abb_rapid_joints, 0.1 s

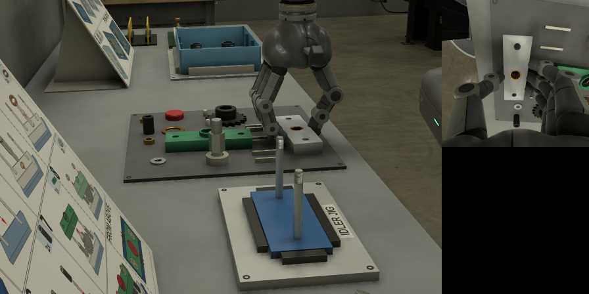R joints 3 2 0 142 -11 42 -30, 374 -16 895, 0 0 -100, 96 27 0, 42, tips 0 -33 175, 30 32 178, 0 32 178, -30 32 178. Torso joints 696. Camera 372 994 1231, 12 -93 -35, -99 -12 -2
MoveAbsJ [2.7,1.9,-0.3,142.2,-10.5,41.8,-29.7], vmax, fine, tool0;
g_MoveTo 41.7;
Set_thumb [0.0,-33.3,175.4];
Set_index [30.3,31.8,177.6];
Set_middle [0.0,31.7,177.9];
Set_ring [-30.3,31.6,177.8];
Set_torso [695.6];

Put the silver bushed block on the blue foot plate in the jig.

MoveAbsJ [2.1,-2.0,0.2,140.7,-12.3,48.1,-30.3], vmax, fine, tool0;
g_MoveTo 27.0;
Set_thumb [0.0,-2.2,163.8];
Set_index [30.3,16.2,173.6];
Set_middle [0.0,15.0,173.4];
Set_ring [-30.3,15.0,172.9];
